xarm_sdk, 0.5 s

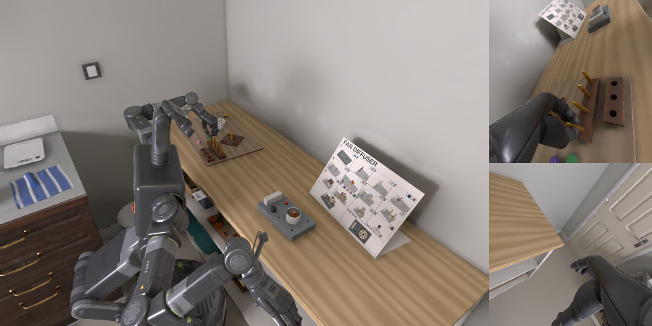R 299 -603 184, 0 0 -100, 70 -72 0, 96, tips 15 -12 123, 21 106 124, 4 106 125, -13 107 122, -28 104 102. L 339 525 76, 0 0 -100, -81 59 0, 4, tips 15 -36 124, 24 -53 126, 6 -57 126, -10 -40 64, -21 -39 58. Base. Camera 90 -1040 1033, 22 78 -59, 96 -28 -1
right.set_servo_cartesian([298.7, -602.5, 183.6, 179.8, -0.1, 44.4])
right.set_gripper_position(850)
right.move_thumb(15.0, -12.0, 123.1)
right.move_index(21.1, 105.7, 124.2)
right.move_middle(4.0, 106.3, 125.3)
right.move_ring(-12.5, 106.7, 121.6)
right.move_little(-28.1, 104.4, 102.2)
left.set_servo_cartesian([338.8, 524.9, 76.2, -179.8, 0.2, -126.1])
left.set_gripper_position(35)
left.move_thumb(14.7, -36.3, 124.3)
left.move_index(24.4, -53.3, 125.9)
left.move_middle(6.4, -57.3, 125.5)
left.move_ring(-9.7, -40.3, 64.2)
left.move_little(-21.0, -39.2, 57.8)
base.move(0.0, 0.0, 0.0)

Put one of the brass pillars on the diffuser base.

right.set_servo_cartesian([298.5, -602.6, 183.6, 179.8, -0.1, 44.4])
right.move_thumb(14.9, -12.0, 123.1)
left.set_servo_cartesian([339.5, 524.3, 123.7, -179.8, 0.3, -126.1])
left.set_gripper_position(0)
left.move_thumb(15.8, -45.5, 121.5)
left.move_index(23.2, -49.0, 124.3)
left.move_middle(6.3, -52.7, 123.2)
left.move_ring(-9.6, -40.2, 58.8)
left.move_little(-20.2, -39.8, 54.0)
